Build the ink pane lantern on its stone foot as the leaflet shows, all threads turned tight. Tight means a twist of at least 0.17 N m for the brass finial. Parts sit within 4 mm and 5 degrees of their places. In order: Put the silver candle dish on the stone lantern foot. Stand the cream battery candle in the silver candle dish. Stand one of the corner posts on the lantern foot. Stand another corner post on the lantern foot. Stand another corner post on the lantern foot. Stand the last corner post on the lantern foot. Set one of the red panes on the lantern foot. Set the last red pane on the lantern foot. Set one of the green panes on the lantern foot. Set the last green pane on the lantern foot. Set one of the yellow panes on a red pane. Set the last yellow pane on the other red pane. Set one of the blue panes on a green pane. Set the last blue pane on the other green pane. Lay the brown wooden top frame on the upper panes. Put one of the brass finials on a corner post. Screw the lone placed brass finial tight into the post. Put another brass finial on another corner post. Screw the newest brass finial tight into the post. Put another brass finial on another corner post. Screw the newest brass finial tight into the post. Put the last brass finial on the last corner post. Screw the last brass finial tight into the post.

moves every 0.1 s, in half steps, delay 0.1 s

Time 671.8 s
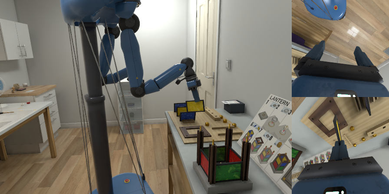C514 R576577528526596489541499591005e488555529 L483592653500600500464500593094e415550614

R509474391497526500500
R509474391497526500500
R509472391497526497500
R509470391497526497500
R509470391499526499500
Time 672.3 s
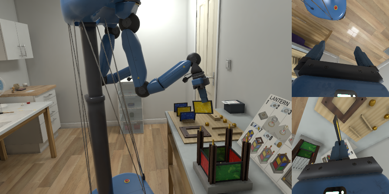C514 R578570498524595482562499578005e497554524 L483592653500600500464500593094e415550614

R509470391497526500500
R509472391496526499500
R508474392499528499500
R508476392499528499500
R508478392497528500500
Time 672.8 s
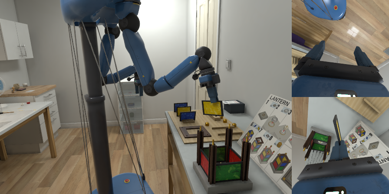C514 R580562468519595476580499560005e509549513 L483592653500600500464500593094e415550614

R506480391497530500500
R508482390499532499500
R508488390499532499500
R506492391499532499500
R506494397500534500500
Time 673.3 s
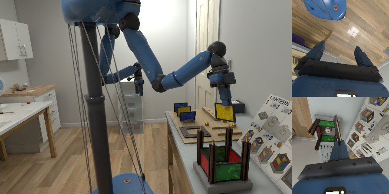C514 R582559437511595471594499534005e520540498 L483592653500600500464500593094e415550614

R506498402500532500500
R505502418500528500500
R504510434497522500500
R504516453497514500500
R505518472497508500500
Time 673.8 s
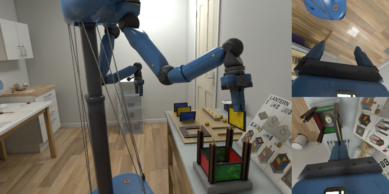C514 R583558417503596471599500510005e526530485 L483592653500600500464500593094e415550614

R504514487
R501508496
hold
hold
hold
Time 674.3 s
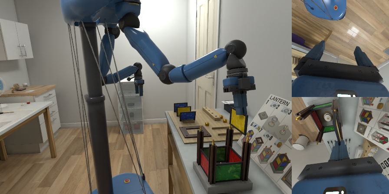C514 R583559416503595470600500509005e526529485 L483592653500600500464500593094e415550614

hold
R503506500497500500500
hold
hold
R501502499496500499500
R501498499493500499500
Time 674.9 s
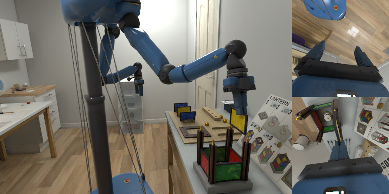C514 R583559415503595469600499508005e526530485 L483592653500600500464500593094e415550614

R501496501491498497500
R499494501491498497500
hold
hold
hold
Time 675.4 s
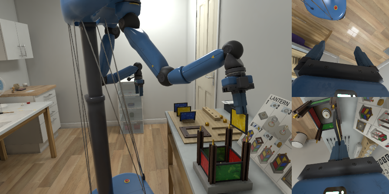C514 R583558415505593464600498509005e525532487 L483592653500600500464500593094e415550614

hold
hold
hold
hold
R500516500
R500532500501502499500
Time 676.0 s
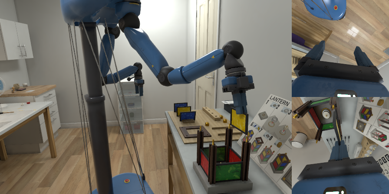C514 R583559415505593464600498509005e525532487 L483592653500600500464500593094e415550614

R499530501
R500518500
R499510501
R499504504
R500504503
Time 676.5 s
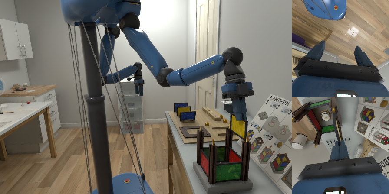C514 R583565415505593465600498508005e524533488 L483592652500600500464500593094e415550614

R500506500501500501500
R501512496507500501500
R504512493508500500500
R503508494506500500500
hold
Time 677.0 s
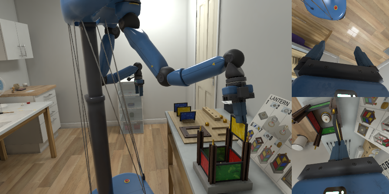C514 R584567415504595469600498508005e525531486 L483592653500600500464500593094e415550614

hold
hold
hold
hold
R496508499
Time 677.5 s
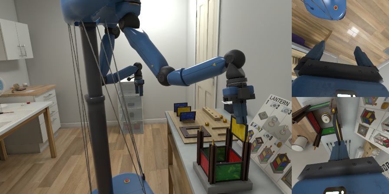C514 R584568415504595469600498508005e525531486 L483592653500600500464500593094e415550614

R493520499
R496536499
R501548501
R501554501
R501552501
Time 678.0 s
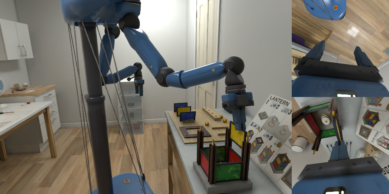C514 R583577415504595469600498508005e523533487 L483592653500600500464500593094e415550614

R501536501
R500518500
R500506500
R500506500
hold
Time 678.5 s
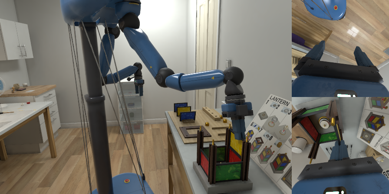C514 R583583415504595469600498508005e523533487 L483592653500600500464500593094e415550614

hold
R501502499
hold
hold
hold
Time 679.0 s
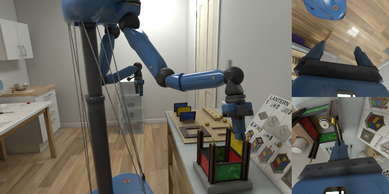C514 R583583415504595469600498508005e523533487 L483592653500600500464500593094e415550614

R500500500
hold
hold
hold
R500500500500500500517
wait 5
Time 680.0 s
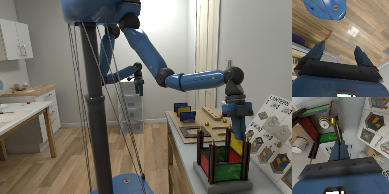C514 R583583415504595469600498508021e523533488 L483592653500600500464500593094e415550614

hold
hold
R500474500
R499446501
R499436501
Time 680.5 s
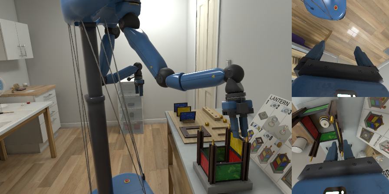C514 R583577415504595469600498508022e523533487 L483592652500600500464500593094e415550614

R499440507501498499504
R497458531500492500500
R495480559501486501500
R495502585501480501500
R495514602501476501500
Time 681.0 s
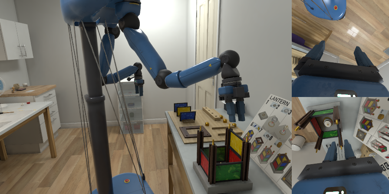C514 R583568427508595470598498518026e521538494 L483592652500600500464500593094e415550614

R494518609501474501500
R494518609501474501500
R494520606501474501500
R494520606501474501500
R494520606501474501500
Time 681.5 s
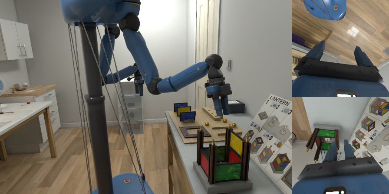C514 R581573457514595473591499542026e510548510 L483592653500600500464500593094e415550614

R494520606501474501500
R494520606501474501500
R492518608503474500500
R492518608503474500500
R494520606501474501500
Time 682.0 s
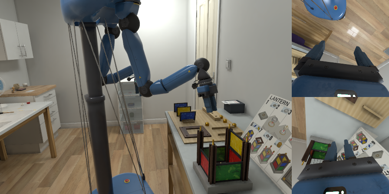C514 R579579486519596478577499563026e497553522 L483592653500600500464500593094e415550614

R494520606500474500500
R495518608500474500500
R495518608501474501500
R494518606501474501500
R494518606501474501500
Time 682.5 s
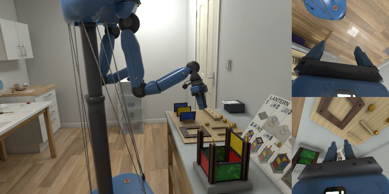C514 R577584516523596483559500581026e488555528 L483592653500600500464500593094e415550614

R494518606503474500500
R494518606503474500500
R492520608501474501500
R494520609501474501500
R495518608501474501500
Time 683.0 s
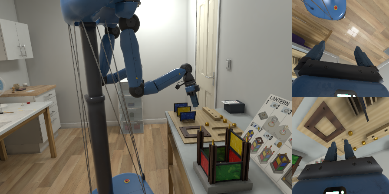C514 R575589546526596490537500593026e486555530 L483592653500600500464500593094e415550614

R495518608501474501500
R494518609501474501500
R494518609501474501500
R495518608501474501500
R496518603501474501500
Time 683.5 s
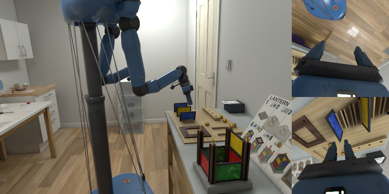C514 R572594576526596496513500599026e491554536 L483592653500600500464500593094e415550614

R495518596501476501500
R495518579500480500500
R496516561500486500500
R499514538501492501500
R499514521503494500500
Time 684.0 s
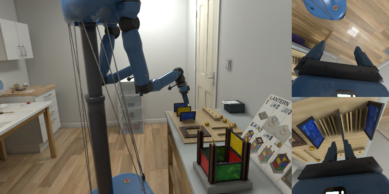C514 R571599596526597500497501600026e497553543 L483592653500600500464500593094e415550614

hold
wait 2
R500500500
hold
hold
R500520500
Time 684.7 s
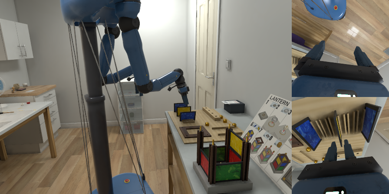C514 R571600597526597501495500600026e496553543 L483592653500600500464500593094e415550614

R499540499
R499546499499500501500
R500540500
R499524501
hold
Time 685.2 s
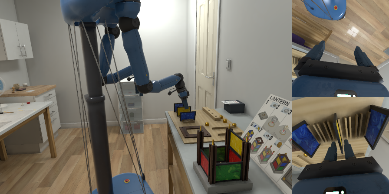C514 R571610597525597501495501600026e496553543 L483592653500600500464500593094e415550614

hold
R500500500500500500474
hold
hold
hold
R500498500
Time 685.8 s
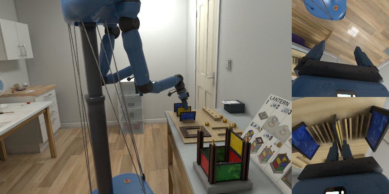C514 R571610597525597501495501600006e496553543 L483592653500600500464500593094e415550614

hold
hold
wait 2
R500470500
R500438497
R497422480500506500500
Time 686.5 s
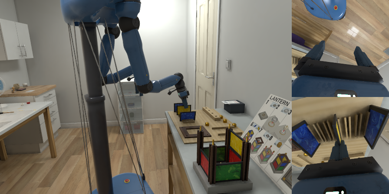C514 R571604597526597501495500600005e496553543 L483592653500600500464500593094e415550614

R495422459500510500500
R495440428500516500500
R492460402500524500500
R489472391499526499500
R489478388499526499500
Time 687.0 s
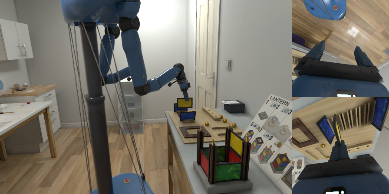C514 R569589576526597497513500599005e490554535 L483592653500600500464500593094e415550614

R491478387499526499500
R489478388497526497500
R491476390497526497500
R491476390497526497500
R489476388497526497500
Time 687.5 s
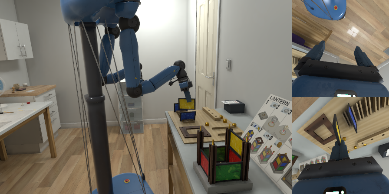C514 R567582545527596490536499593005e480555528 L483592653500600500464500593094e415550614

R489476388496526499500
R491474390496526499500
R491472390497524497500
R491472390497524497500
R491472390496524496500
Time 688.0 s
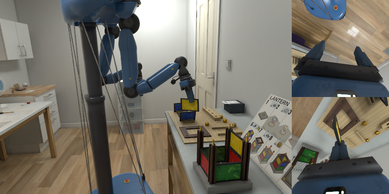C514 R564574515526595483557500582005e478555528 L483592653500600500464500593094e415550614

R491470390496524496500
R489470388494524497500
R489470388494524497500
R491472390496526499500
R492474388496526499500
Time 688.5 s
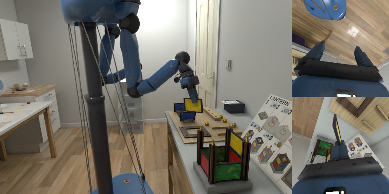C514 R561566485524594474574500567005e485555526 L483592653500600500464500593094e415550614

R489476388496526499500
R488478387497526500500
R488480387500528500500
R488482387500528500500
R489486388499528501500
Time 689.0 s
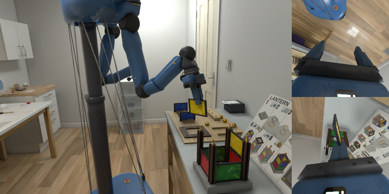C514 R558560454517593468589500546005e498552514 L483592653500600500464500593094e415550614

R488488387501530501500
R488490387503532500500
R489494391504530501500
R489496400504528501500
R490498414504526501500
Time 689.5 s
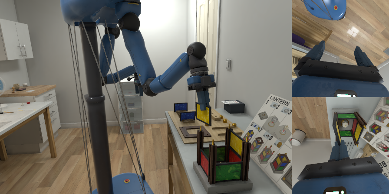C514 R555558425506595468598500520005e507545496 L483592652500600500464500593094e415550614

R491502432501522501500
R495506456501514501500
R497508475500508500500
hold
R499500499500500500500
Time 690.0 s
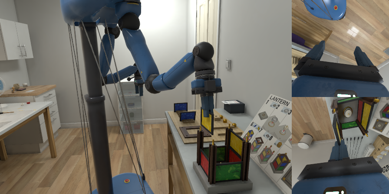C514 R553560413502595469600500508005e510541489 L483592652500600500464500593094e415550614

hold
hold
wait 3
R501520499500500497500
R500540497501500496500
R499536499
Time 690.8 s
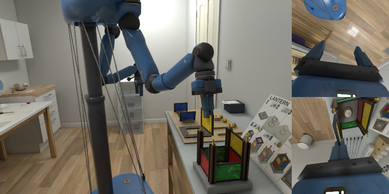C514 R553563413503595470600499508005e508542489 L483592653500600500464500593094e415550614

R500518500
R500508503
R501506504
R500506503
R500508500503500500500
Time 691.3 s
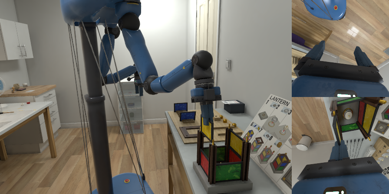C514 R553567414504595470600499508005e508543491 L483592653500600500464500593094e415550614

R501510496507500501500
R503510494508500500500
R501506496506500500500
hold
hold
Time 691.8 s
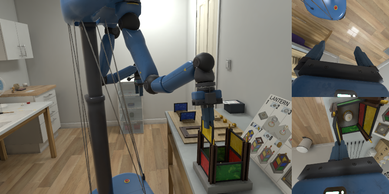C514 R554570413503597475600499508005e508541488 L483592652500600500464500593094e415550614

hold
hold
R496510499
R493522499
R496538499
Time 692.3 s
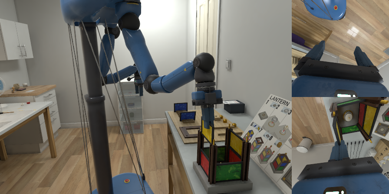C514 R553571413503597475600499508005e508542489 L483592653500600500464500593094e415550614

R501548499
R501552501
R503550503
R501536501
R500520500
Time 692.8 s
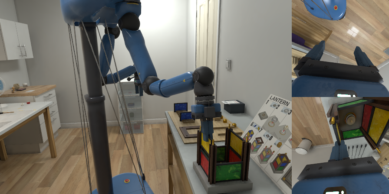C514 R553584413503597475600499508005e506543491 L483592653500600500464500593094e415550614

hold
hold
R500500500
hold
R500500500500500500517
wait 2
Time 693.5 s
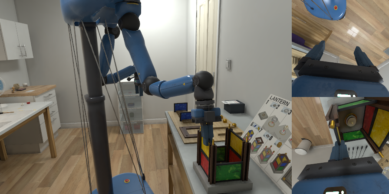C514 R553586413503597475600499508007e506543492 L483592653500600500464500593094e415550614

hold
hold
hold
R500470500
R500442500
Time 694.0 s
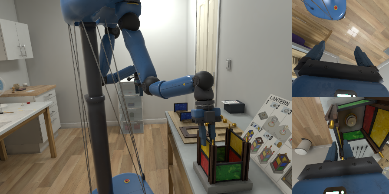C514 R553586413503597475600499508022e506543491 L483592653500600500464500593094e415550614

R499434501
R500438506500498500504
R504454530501492499500
R509476557501484499500
R512494582500476497500
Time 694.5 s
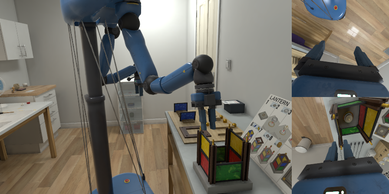C514 R554570417505597475599498513022e507544493 L483592652500600500464500593094e415550614

R513504597501470496500
R515512605501470496500
R515514605501470496500
R515516605504468496500
R515518605504468496500
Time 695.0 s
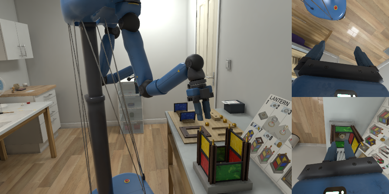C514 R558572444516596478592494539026e498552510 L483592653500600500464500593094e415550614

R515520605504470496500
R515522605503470497500
R515524605503470497500
R513526603504470496500
R513526600504470496500
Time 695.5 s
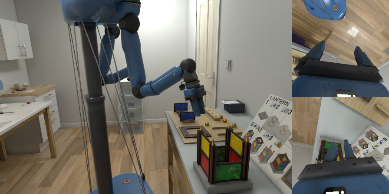C514 R562578474524596487576490564026e487555524 L483592653500600500464500593094e415550614

R513526600504470496500
R513528603504470496500
R513528603506470497500
R513526603506470497500
R513524603506470497500
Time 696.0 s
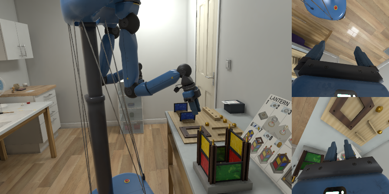C514 R566586502529596498554485583026e476555529 L483592653500600500464500593094e415550614

R512522605506470497500
R512520605506470497500
R513520606504470499500
R513518606504470499500
R513514606507468499500
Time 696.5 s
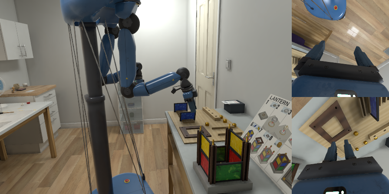C514 R569592532530595510528482594026e474555528 L483592653500600500464500593094e415550614

R513512606507468499500
R513512600506472500500
R512514593506474500500
R509518576504478499500
R507520558504484499500
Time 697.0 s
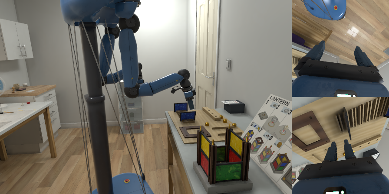C514 R571596559526594522501477597026e480555528 L483592653500600500464500593094e415550614

R504520535503492500500
R502518516
R500512503
hold
hold
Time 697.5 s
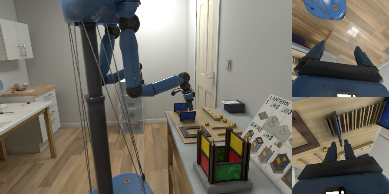C514 R572600566525594524496476597026e481555529 L483592653500600500464500593094e415550614

hold
hold
R500512503500498500500
R500526506
R500530506
R499530507
